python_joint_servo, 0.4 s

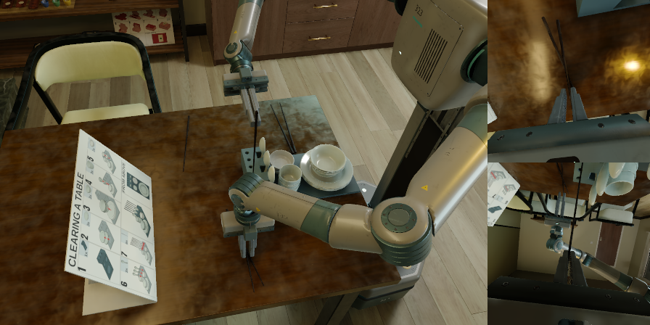R joints 78 46 -105 106 12 26 58, 572 -8 300, 7 99 -13, -100 7 0, 5. L joints 74 34 -98 83 75 -75 -42, 656 245 54, 1 9 -100, -100 9 0, 12. Torso joints 796. Base. Camera 809 712 1039, -18 -61 -77, -97 26 2
right.servo_j([1.368, 0.811, -1.835, 1.848, 0.203, 0.446, 1.008])
right.gripper.move(0.005)
left.servo_j([1.295, 0.592, -1.712, 1.447, 1.307, -1.317, -0.739])
left.gripper.move(0.012)
torso.move(0.796)
base.move(0.000, 0.000, 0.000)

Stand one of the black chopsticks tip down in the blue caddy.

right.servo_j([1.262, 0.784, -1.811, 1.771, 0.186, 0.483, 0.935])
right.gripper.move(0.000)
left.servo_j([1.273, 0.584, -1.715, 1.422, 1.295, -1.298, -0.743])
